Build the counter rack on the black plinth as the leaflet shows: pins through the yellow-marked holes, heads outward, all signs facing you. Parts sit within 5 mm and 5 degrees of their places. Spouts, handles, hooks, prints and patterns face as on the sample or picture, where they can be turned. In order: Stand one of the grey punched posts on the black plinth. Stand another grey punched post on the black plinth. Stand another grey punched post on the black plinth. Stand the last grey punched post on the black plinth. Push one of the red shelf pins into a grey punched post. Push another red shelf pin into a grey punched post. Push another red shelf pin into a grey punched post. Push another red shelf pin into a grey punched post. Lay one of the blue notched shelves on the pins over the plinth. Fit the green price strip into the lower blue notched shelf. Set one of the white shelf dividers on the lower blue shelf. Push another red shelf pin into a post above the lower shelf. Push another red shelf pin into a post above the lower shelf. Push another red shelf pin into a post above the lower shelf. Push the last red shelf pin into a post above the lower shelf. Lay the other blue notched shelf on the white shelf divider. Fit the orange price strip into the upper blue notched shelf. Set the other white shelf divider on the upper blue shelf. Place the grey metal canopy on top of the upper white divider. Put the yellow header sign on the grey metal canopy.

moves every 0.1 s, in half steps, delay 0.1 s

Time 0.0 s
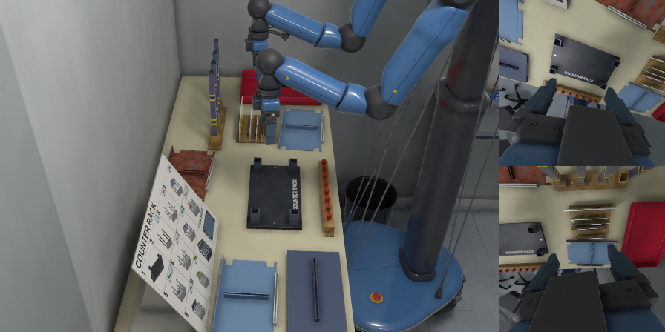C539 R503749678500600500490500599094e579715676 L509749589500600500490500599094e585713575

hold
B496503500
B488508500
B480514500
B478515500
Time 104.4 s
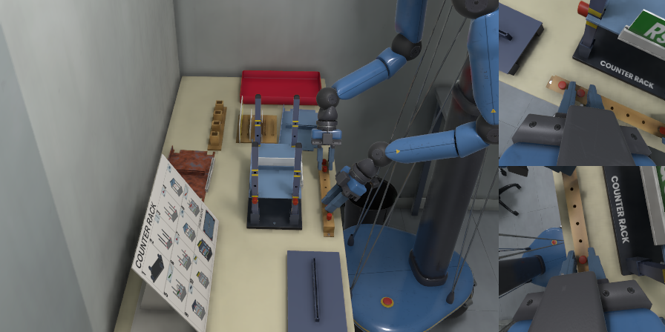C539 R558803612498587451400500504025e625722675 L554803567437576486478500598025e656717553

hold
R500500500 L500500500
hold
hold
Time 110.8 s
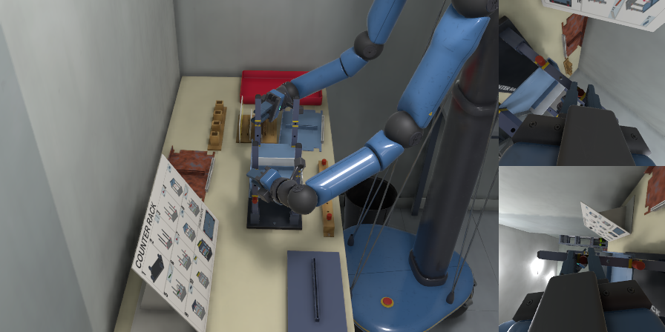C539 R500762628449488415475597501024e593720673 L498763557446532578450413502024e595716546

hold
R500498503 L500500497
R501498514 L501500487
R503500524501500501500 L500500476
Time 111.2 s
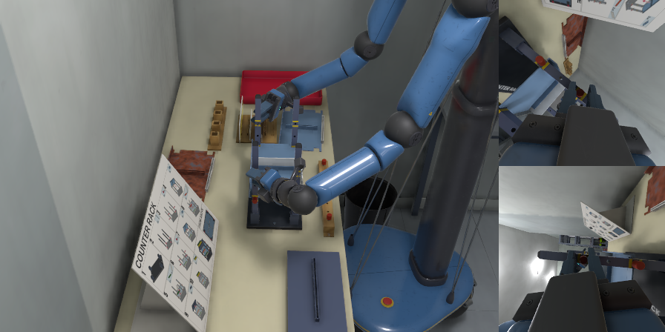C539 R500762630449488415475597501024e593720673 L498763556446532578450413502024e595715546

R506502524504500501500 L504502474497500500500
R510504519507500501500 L509504478494500497500
R522510514513500504500 L519508485487498496500
R534518507522498506500 L532516491479498497500
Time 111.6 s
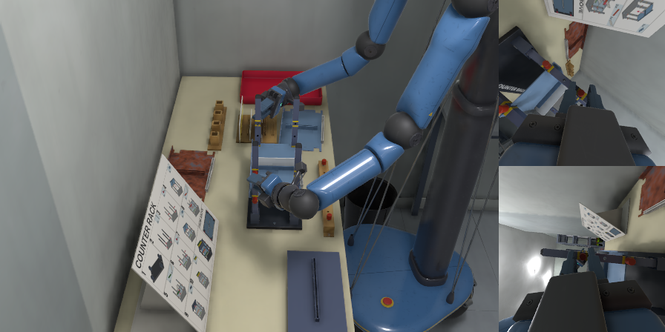C539 R503763634449493414473596508024e597721674 L500765551447537576449414506024e596716545

R546524503529498507500 L542522495471498496500
R551526503534500507500 L549526493467498495500
R554528503536500508500 L552526493466498493500
R554530503536498508500 L551526494464498492500
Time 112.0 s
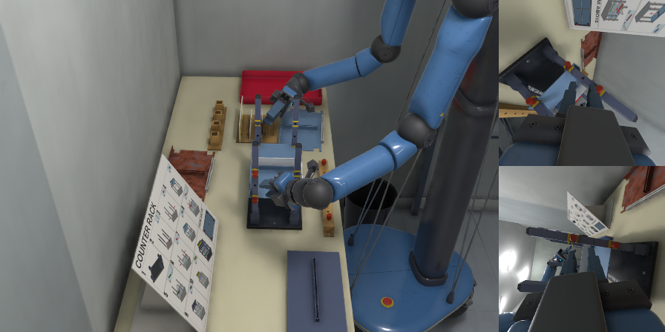C539 R512768635450509414469591528024e608722672 L509769549447554566446419523024e605719550

R552530501536498508500 L549526496464498492500
R550528501536498508500 L551526494466496493500
R551528500536498508500 L551526494464498495500
R551528500534498507500 L551524494464498495500
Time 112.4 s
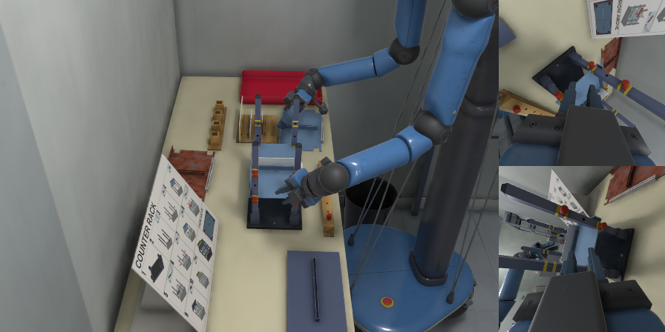C539 R525776635450533420463575554024e626722669 L521776548449574544441433545024e621723560

R551528500534498507500 L552524496466498493500
R551526497536500508500 L552524496464498492500
R548526492537500506500 L551526500464498492500
R545526489536498505500 L548526506466498493500
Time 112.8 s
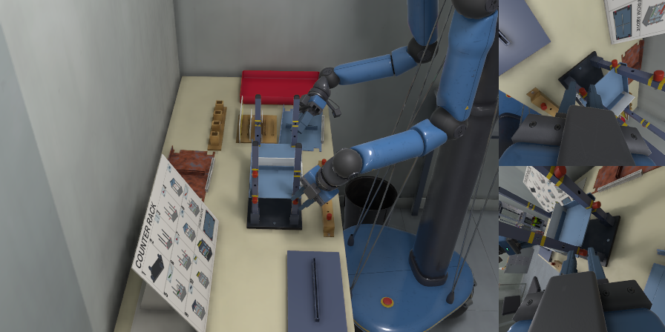C539 R535781635448549430460558570024e637720668 L532781547452585524438448559024e630723565

R543526485536498505500 L546526512466498493500
R543524479536498505500 L542524516466498493500
R540522479533498505500 L539524519467498495500
R536522481530498505500 L537524519468498493500
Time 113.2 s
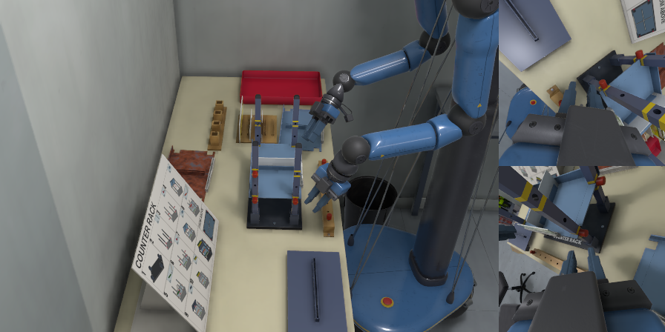C539 R546788630447566447456532584024e648716678 L543787550457590497434471570024e646721567

R531520480530498505500 L534522517471498493500
R529518480529500504500 L529520515476498494500
R527518481526500504500 L529520515477498496500
R526518486523498504500 L528520514477500496500
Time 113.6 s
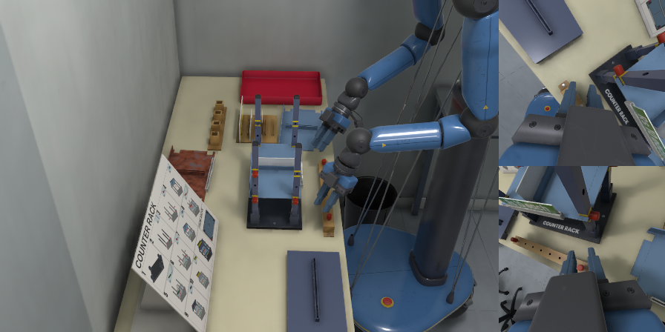C539 R553792625445574461454512588024e644716691 L550792554461589478432489573024e650720561

R525518487521500503500 L525520514477500496500
R516516491517500502500 L518518510484498497500
R507512495509500502500 L510512504493498499500
R504506498504500501500 L504508501497500500500
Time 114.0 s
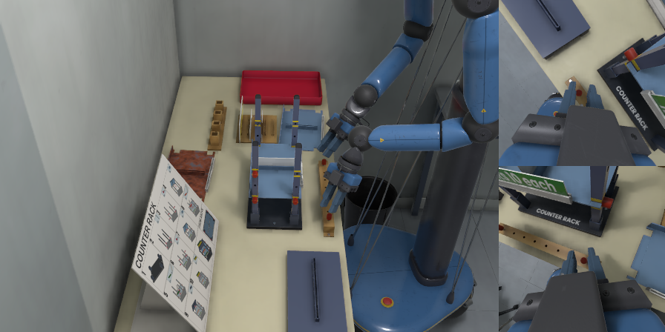C539 R556795623443577470453501588024e638716695 L554795556463587467432499573024e650720558

R503502500
hold
hold
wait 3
R500514500 L501512501
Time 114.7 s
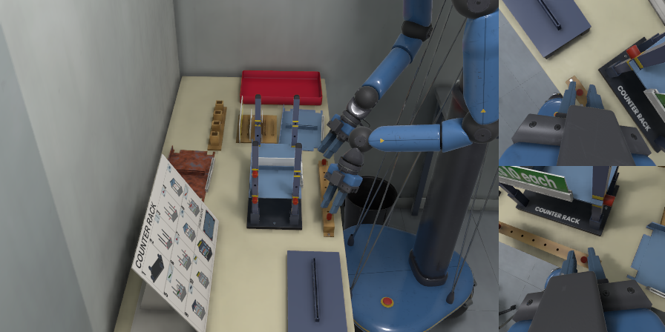C539 R557796623443577471453499588024e637717696 L554796556463586466432499573024e650720557

R500528500 L501526501
R500532500 L500532500
R500528500500500500476 L500530500500500500476
R500520500 L500520500
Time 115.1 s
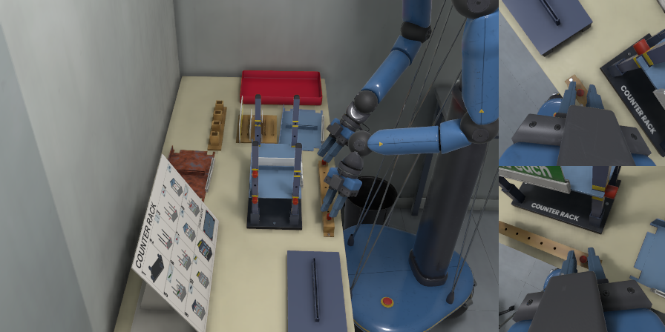C539 R557801623443577471453499588024e636717694 L554801556462586466432499573024e648720558

R500510500 L500508500
L500502500
hold
hold
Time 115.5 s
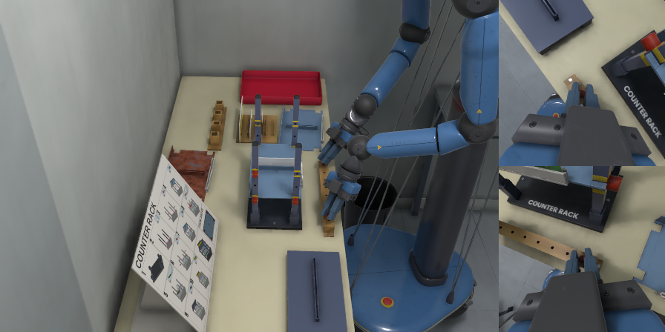C539 R557803623443577470453499588013e635718693 L554804556463586466432499573014e647720558

hold
hold
R500488500 L500488500
R500474500 L500474500
R500464500 L500464500
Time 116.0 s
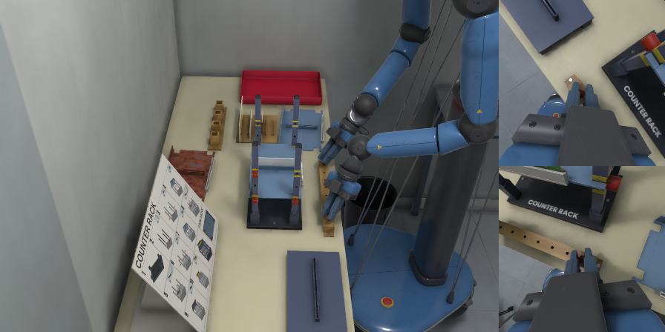C539 R557801623443577471453499588013e636717694 L554802556463586466432499573014e648720558

R500460500497500500500 L501460499501500499500
R496466502492500500500 L497466497507500498500
R492476503486500501500 L490476496514500499500
R488480505479500500500 L486480495523500499500
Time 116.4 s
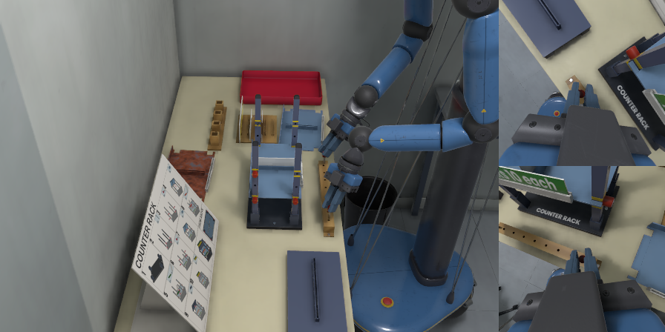C539 R557795624443576468453502588013e639716696 L554795556463587468432498573014e650720558

R483478507472500502500 L483480492528500498500
R483478507472500502500 L483480492527500500500
R485480508475500501500 L485484492524498500500
R486482506476500503500 L485486492524498500500
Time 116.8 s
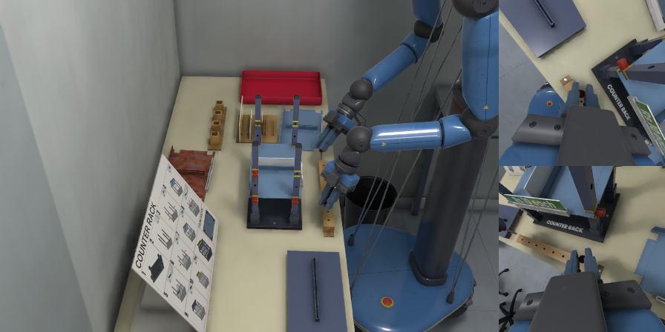C539 R553790625443569455453518587013e647715691 L551790555464592486432485572014e650720563

R486484506475500501500 L484484494524500500500
R486484506473498500500 L484484494525500499500
R485480505472498502500 L483484492527500500500
R482476505469500502500 L481480491531500498500
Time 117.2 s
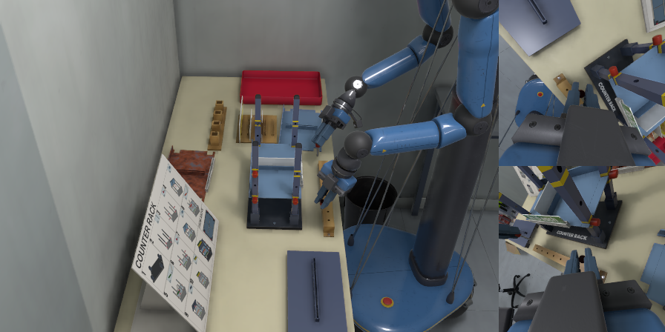C539 R550786627442556441453537580013e652715679 L547787553465593506431470566014e644721568

R479474508466500502500 L480478490534500498500
R476474508463498502500 L480478490535500499500
R478476507463498502500 L480478490535500499500
R478476507463500502500 L480476490537500498500
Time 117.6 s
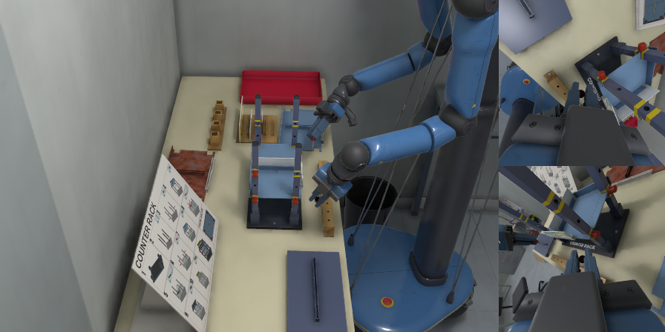C539 R546781629442540429452554570013e649717671 L543782551465590527431456557014e636722567

R478476510463500502500 L478476488537500498500
R480476514463500502500 L478476488535500499500
R480474517465500501500 L480474490535500499500
R483472519463500499500 L480474490537500498500
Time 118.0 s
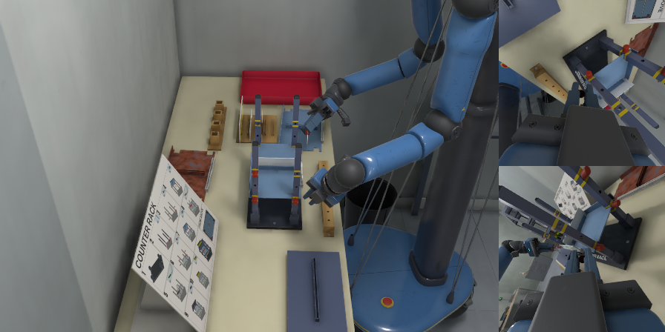C539 R541776631441518421451570552013e640719666 L538777549466579551431442543014e625723562

R484472521463500499500 L479474487537500498500
R483472522465500501500 L478474488535500499500
R483470522465500501500 L478474491535500499500
R481470518465500501500 L480474493534500498500
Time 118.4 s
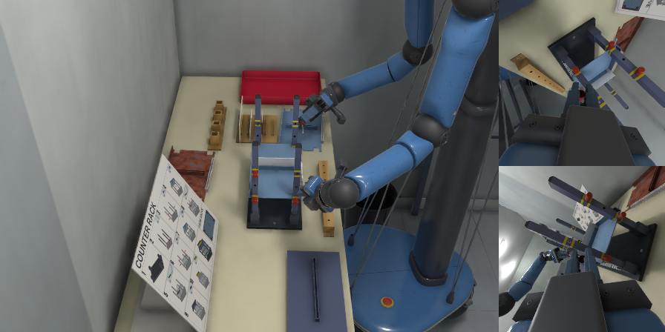C539 R537769636441495419451582530013e631721666 L533771546467562571430433525014e614721553

R480472514465500501500 L481474494534500498500
R481476510470500500500 L483476498530500500500
R483482504477500501500 L487482499523500499500
R489488498486500501500 L492488503514500499500
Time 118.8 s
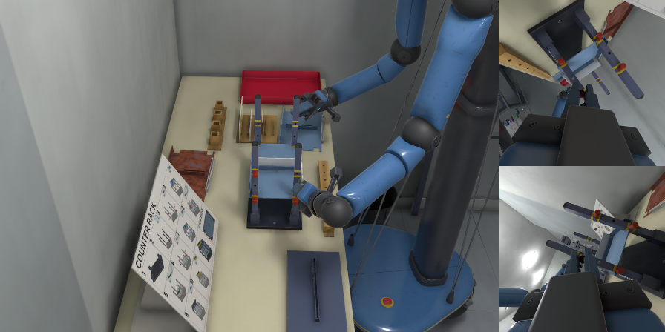C539 R533763639441474423451587508013e622723669 L529766545467542585429430507014e606719545

R496494496493500499500 L496494504
R500498497 L500498506
R501498499 L500498503500500500500
hold
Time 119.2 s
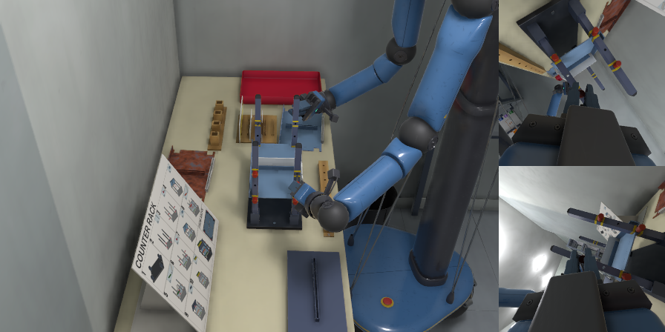C539 R531762639441469425451587502013e620723669 L527764546467536587429429503014e604718544

hold
hold
hold
hold
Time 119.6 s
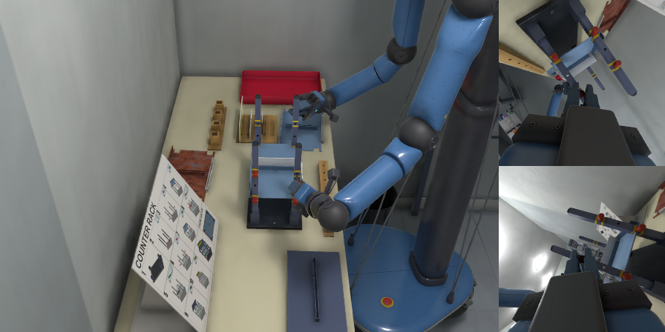C539 R531762639441469425451587502013e620723669 L527764546467536587429430503014e604718544

R500500494 L502500507
R499500486 L502500513
R500498482 L502500518
R500498479 L501498523
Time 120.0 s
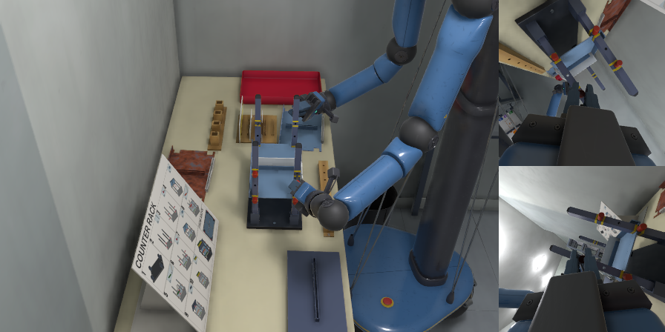C539 R531762637441469425451587502013e620723670 L528764547467536587429430503014e605718545

R501500472 L500498530
R500500467 L502500534
R500500470 L502500528
R500500479 L501498520
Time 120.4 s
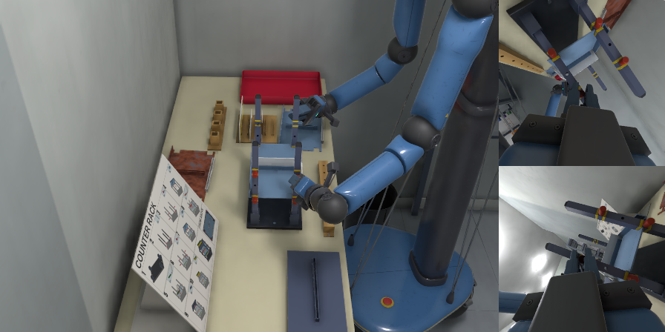C539 R531762630441469425451587502013e621723670 L528764554467537587429430503014e608720550

R501500490 L501498511
hold
hold
R500500500500500500511 L500500500501500501511
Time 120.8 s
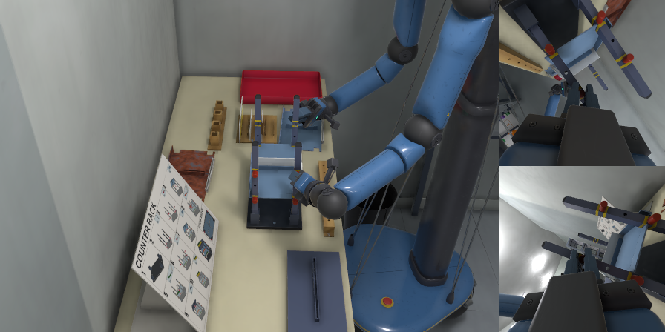C539 R531762628441469425451587502013e621723670 L528764556467536587429430503014e609720550

hold
hold
hold
hold
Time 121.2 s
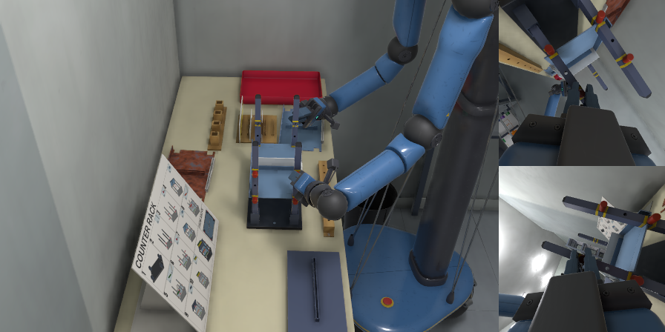C539 R531762628441469425451587502013e621723670 L528764556467536587429429503016e609720550

hold
L500500497
R501498511 L499500489
R500500524 L500500479
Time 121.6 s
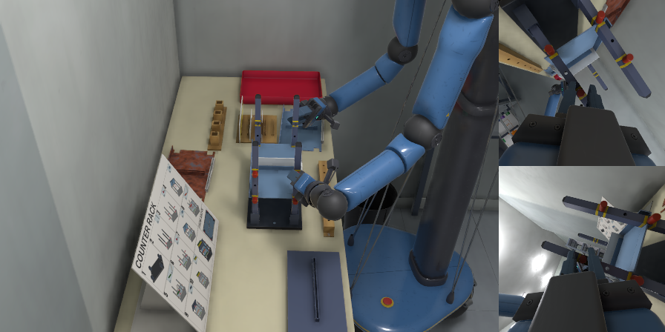C539 R531762628441469425451587502024e621723670 L528764556467536587429429503025e609720550

R500502530503500500500 L499504465
R499506528505502497500 L500510452
R499514528512502492500 L502522440
R497522527521502489500 L502532435
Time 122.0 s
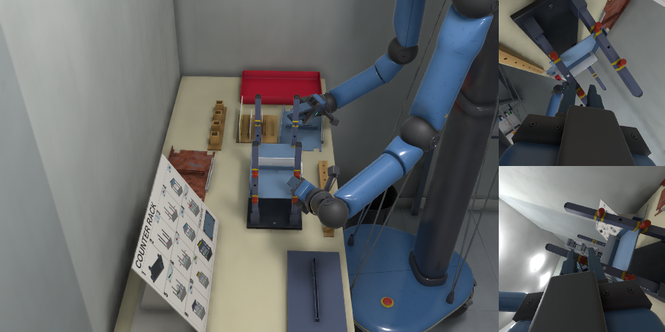C539 R531763635440473425453588506024e622723669 L528766547467536587430429502025e603717543

R496526529526502486500 L504532442499500499500
R496530531530502484500 L503526454
R493534534532502483500 L501516472
R491536535532502483500 L501508484
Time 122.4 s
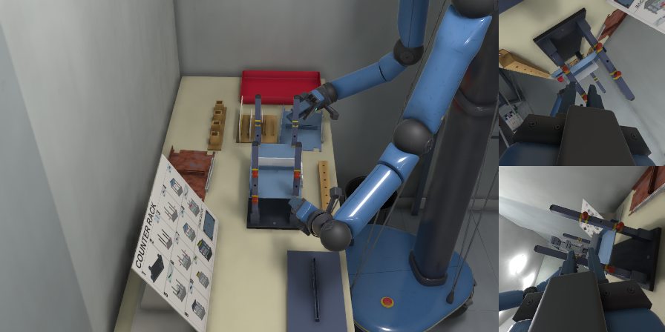C539 R530769642438496422463589525024e626722667 L528772535467536588429429502025e597712533

R492538533530500484500
R490538532530500484500
R489538533533500484500
R490538532533500484500
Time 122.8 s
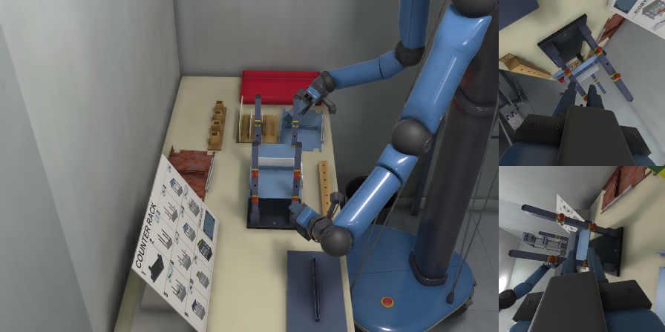C539 R528778649438522424474585546024e626722666 L528773534467536587429429503025e596712532

R492536533532502483500
R495534533532502483500
R498534533532504485500
R500532533532504485500
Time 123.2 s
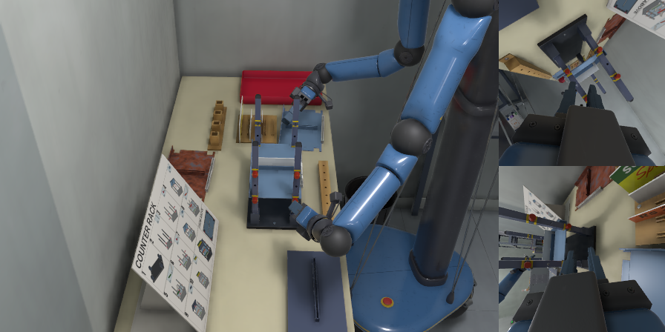C539 R526785656442545432484575564024e625722666 L528773534467536587429430503025e596712532

R503530535533504484500
R506528535533504484500
R511526536532504485500
R515526540532504485500
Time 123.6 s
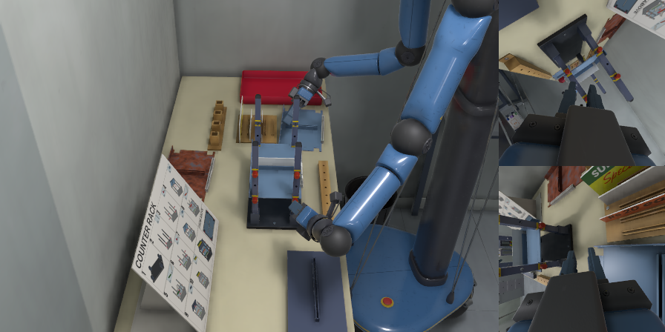C539 R527793665447569450495556583024e627722666 L528773534467536587429430503025e596712532

R518524543533504487500
R524524543533506487500
R529522545533506487500
R531520546533506490500
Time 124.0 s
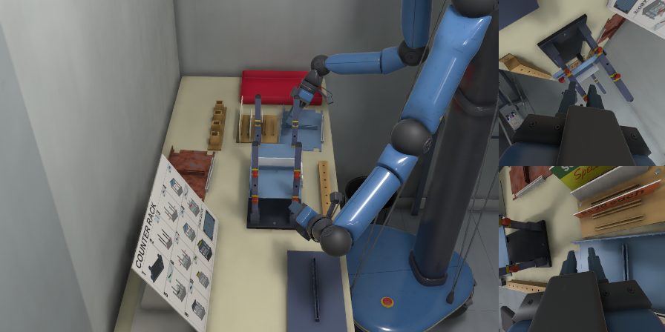C539 R531798673453583469502537593024e629722666 L528773534467536587429430503025e596712532

R532518548533506490500
R535518545532506488500
R529516539528506493500
R525514533521504495500
